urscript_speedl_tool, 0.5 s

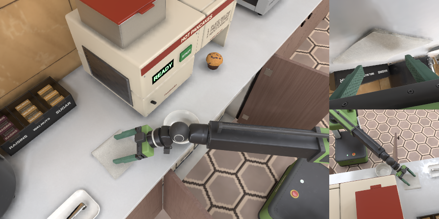R -173 919 420, -90 42 -6, 7 0 -100, 90. Camera 953, 1 84 55, 100 -1 0

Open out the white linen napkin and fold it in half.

speedl(in_tool([0.018, 0.000, 0.009, 0.01, 0.09, -0.01]), a=5)
rq_move(47)
